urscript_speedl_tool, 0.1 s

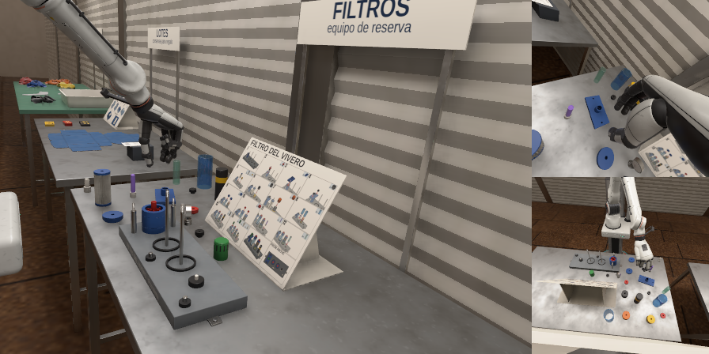R -321 343 1220, 0 100 2, 52 -2 85, 44, tips 21 33 177, 33 99 178, 9 99 177, -14 57 94, -30 55 85. Base. Camera 507, 3 29 96, 100 -9 0

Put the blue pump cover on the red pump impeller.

speedl(in_tool([0.046, 0.076, 0.035, 0.03, -0.01, 0.35]), a=5)
rq_move(172)
set_thumb([0.000, 0.000, 0.000])
set_index([0.000, 0.000, 0.000])
set_middle([0.000, 0.000, 0.000])
set_ring([0.000, 0.000, 0.000])
set_little([0.000, 0.000, 0.000])
set_base([0.000, 0.000, 0.00])
